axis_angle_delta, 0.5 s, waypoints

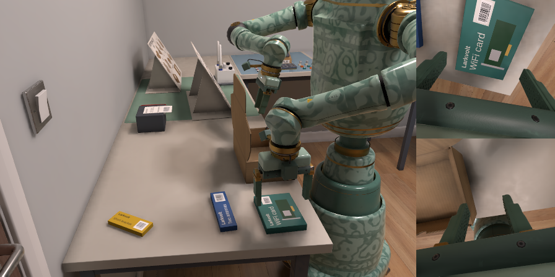R 355 -61 936, 24 -3 -97, -12 -99 0, 50. L 464 380 873, -2 -1 -100, -100 7 2, 110. Base. Camera 781 1019 1370, -19 -88 -43, -97 23 -4

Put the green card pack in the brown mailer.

right position: 0.0 0.0 0.0
left position: -0.4 -2.1 -4.3; rotation: 0.19 -0.21 -0.96 2.3; gripper: 11.0
base: 0.0 0.0 0.0
